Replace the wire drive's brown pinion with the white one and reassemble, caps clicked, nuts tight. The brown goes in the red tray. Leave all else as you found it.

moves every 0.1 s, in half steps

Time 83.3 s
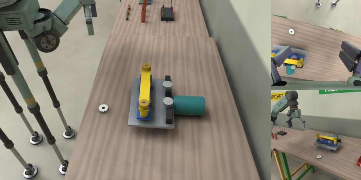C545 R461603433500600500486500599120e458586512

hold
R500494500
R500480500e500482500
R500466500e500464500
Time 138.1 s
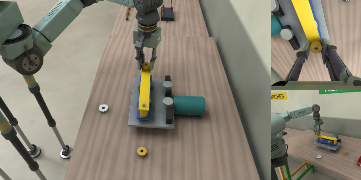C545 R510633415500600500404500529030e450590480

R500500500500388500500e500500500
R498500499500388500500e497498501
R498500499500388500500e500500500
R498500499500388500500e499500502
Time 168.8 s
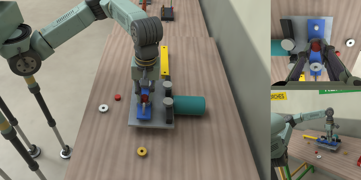C545 R508640380500600500400500508023e467595460

hold
R500494500500500500490
R500488500
R500480500
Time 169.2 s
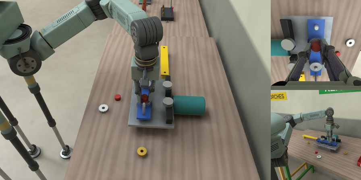C545 R508640380500600500400500508023e467595460

R500472500
R500474500
R501474498
R502460494
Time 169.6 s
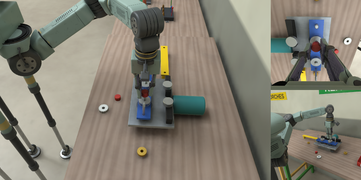C545 R508633380500600500400500508023e467592458

R505446487
R515448469
R523458449
R531488431
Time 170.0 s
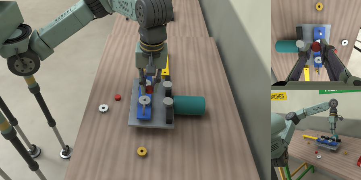C545 R512623372499600500400499508023e468588449

R537520422
R538552423
R534574428
R530592439
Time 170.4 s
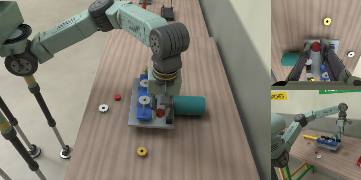C545 R519635356499600501400499508023e475592433

R524598452
R517598464
R512590477
R506580485
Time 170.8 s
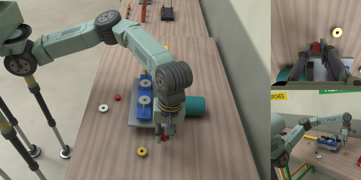C545 R523655348500600500400500508023e479602427

R504568491
R502550494
R501534498
R500520500
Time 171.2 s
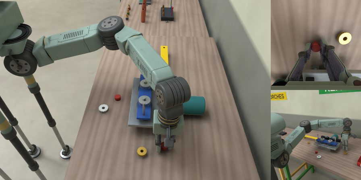C545 R523665347500600500400500508023e481608427

R499514502
hold
hold
R500500500500500500514
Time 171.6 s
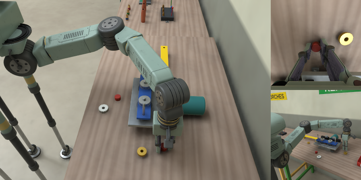C545 R523666348500600500400500508023e481608427

R500498500
R500490500
R500480500
R500462500
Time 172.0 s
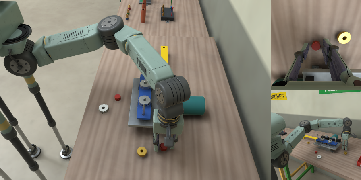C545 R523663348500600500400500508037e480607427

R500446500500500500516
R499426502
R497410507
R493400517
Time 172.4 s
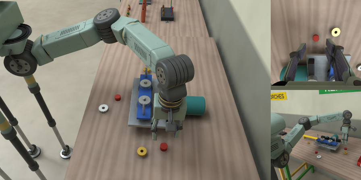C545 R523645349500600500400500508053e478600426

R486402529
R480406544
R473414556
R467436571
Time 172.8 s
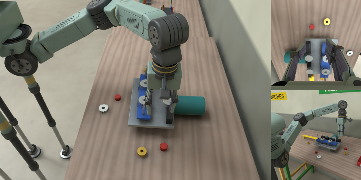C545 R517626359501600500400501508053e474590432

R461460583
R462496586
R463528578
R474558558
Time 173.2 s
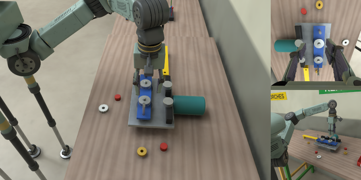C545 R509627377501600500400501508053e468588451

R482574538
R492572520
R496558509
R499542502
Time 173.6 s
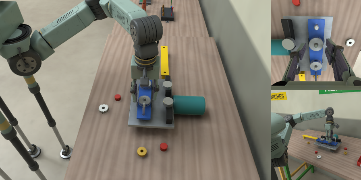C545 R508641380500600500400500508053e467594460

R500532500
R500518500
R500508500500500500485
R500504500
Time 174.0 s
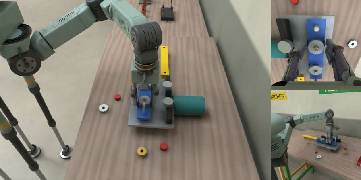C545 R508644380500600500400500508052e468596460

R500504500
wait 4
R500500500500500500497
R500500500500500500497
R500500500500500500497
R500500500500500500497
R500494500500500500497
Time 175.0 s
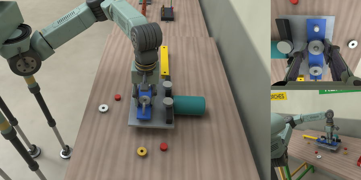C545 R508645380500600500400500508041e468597460

R500486500500500500497
R500470500500500500497
R500452500
R495434496
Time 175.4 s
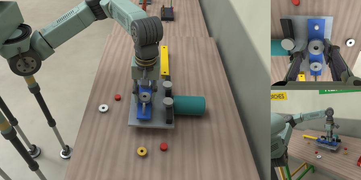C545 R508639380500600500400500508041e467594459

R485426489
R469432476e489458480
R449454462
R433484448e507494477
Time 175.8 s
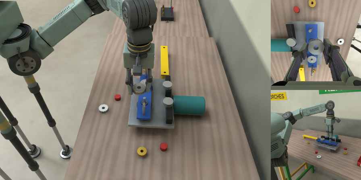C545 R501625376500600500400500508041e465586455

R425516441e521520474
R430544443
R434564449
R444578457
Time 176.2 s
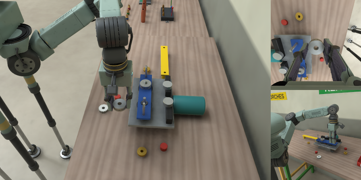C545 R486633363501600500400501508041e469590450

R455592466
R471592477
R480588485
R488576493
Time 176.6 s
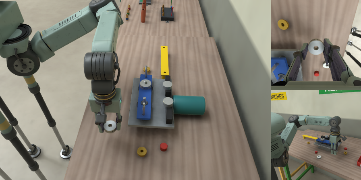C545 R478653358500600500400500508041e473596447

R494564498
R500548500
R500536500
R500522500
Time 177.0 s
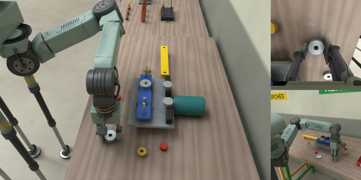C545 R478665357500600500400500508041e475601447

R500512500
hold
hold
R500500500500500500512
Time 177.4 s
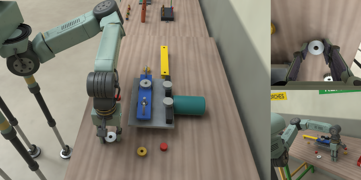C545 R478666357500600500400500508041e475602448

R500498500
R500492500
R500482500
R501466503
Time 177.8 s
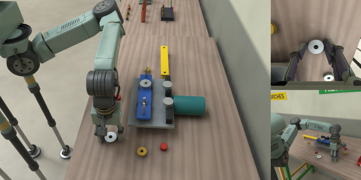C545 R478665357500600500400500508053e475601448

R503452503
R509436510
R515424521
R526420537
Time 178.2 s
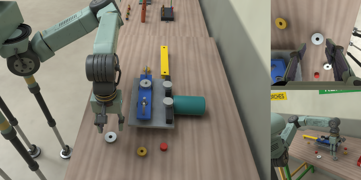C545 R479651360500600500400500508053e472595450

R536424549
R544440561
R551454571
R555468577
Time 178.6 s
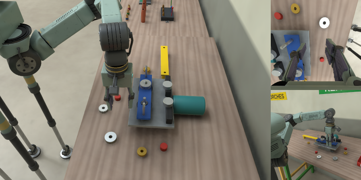C545 R489637373500600500400500508053e467593459

R558482580
R559494583
R558504580
R553514572
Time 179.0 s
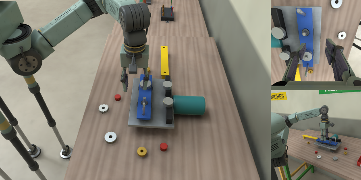C545 R501635390500600500400500508053e462596469

R546522562
R533528546
R522530531
R511528515
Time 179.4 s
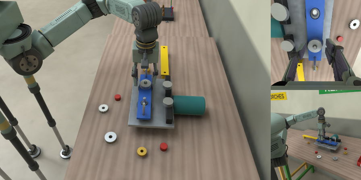C545 R509641401500600500400500508053e460600474

R502524505
R500516500
R501508498500500500486
hold
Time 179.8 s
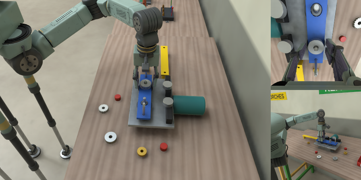C545 R509644402500600500400500508052e460602475

R500502500
hold
hold
R500500500500500500496
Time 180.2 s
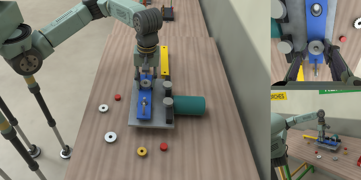C545 R509645402500600500400500508041e460602475

hold
hold
R500490500
R500478500
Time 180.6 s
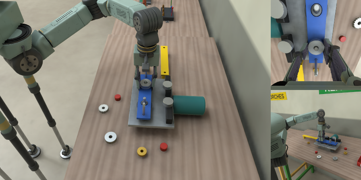C545 R509643402500600500400500508041e460602475

R500458500
R499442502
R494426510
R487420525
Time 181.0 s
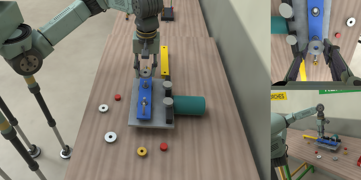C545 R508630403500600500400500508041e459596474

R480438548
R472464568
R464498582
R461528588e435516568
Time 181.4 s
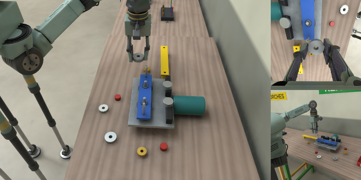C545 R502625419501600500400501508041e450595483

R464554582e427516567
R467570575e434528559
R471582564e444540552
R478590554e441524543
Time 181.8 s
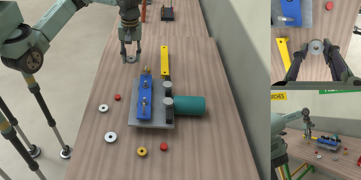C545 R495641434500600500400500508041e435601496

R483592541e453518530
R486584529
R493574517
R496562509
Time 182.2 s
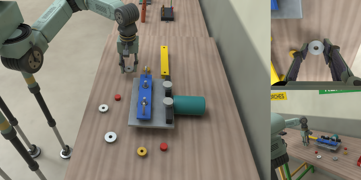C545 R493660440500600500400500508041e428607502

R498546506
R499532502
R500518500
R498512499
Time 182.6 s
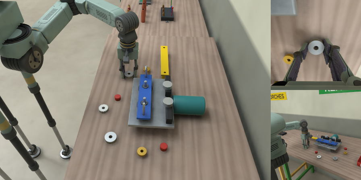C545 R492666440500600500400500508041e428611503

hold
hold
R500502500500500500512
R500500500
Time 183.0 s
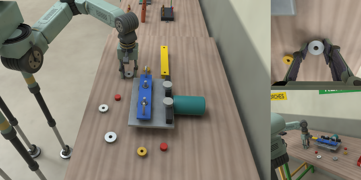C545 R492667440500600500400500508045e427611503

R500492500
R500480500
R500464500
R500450500500500500504
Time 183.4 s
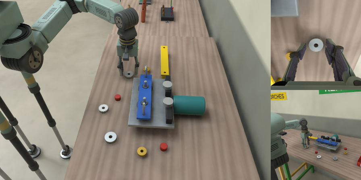C545 R492661440500600500400500508054e427609503

R500432500
R501418498
R505408489
R508404475
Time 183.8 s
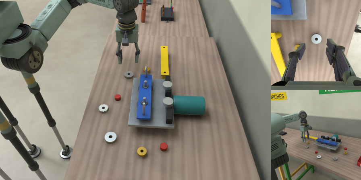C545 R493642439500600500400500508057e428601500

R515410454
R522424437
R527446420
R529468410
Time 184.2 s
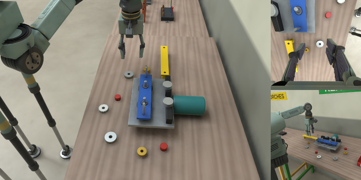C545 R498628424500600500400500508057e437591490

R531490405
R532508401
R530528406
R528540412e561518447
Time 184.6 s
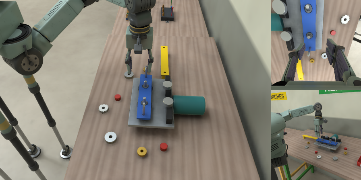C545 R504630403500600500400500508057e451588476

R523550427e561540458
R518554445e547542470
R513554462e530530480
R507548477e515518491
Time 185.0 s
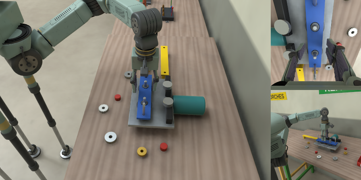C545 R508642392500600500400500508057e462595469

R504538491e506514500
R502526496e503512503
R501514498
R500508500500500500486
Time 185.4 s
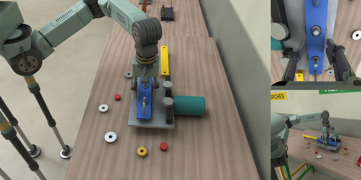C545 R508647391500600500400500508057e463597468

hold
R499502502
hold
hold
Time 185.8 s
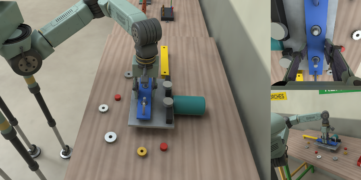C545 R508647391500600500400500508046e463597469

R500500500500500500495
hold
hold
R500492500
R500478500
